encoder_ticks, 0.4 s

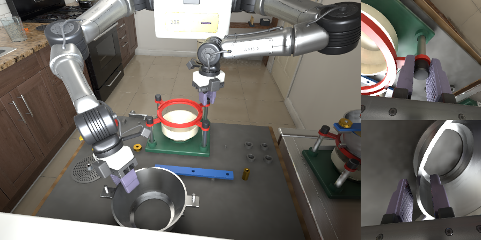R joints 77 22 -97 61 -86 53 -114, 679 -111 86, 19 33 -93, 46 80 38, 28. L joints 87 30 -109 130 75 -76 132, 341 80 141, 0 0 -100, -50 87 -1, 20. Torso joints 417. Base. Camera 1001 64 549, -79 -9 -61, -12 99 0
2921,2301,946,2746,1065,2653,755,28,3039,2386,813,3529,2896,1180,3556,20,417,0,0,2048

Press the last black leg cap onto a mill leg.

2923,2302,946,2749,1065,2654,757,28,3042,2389,816,3532,2904,1175,3556,0,416,0,0,2048
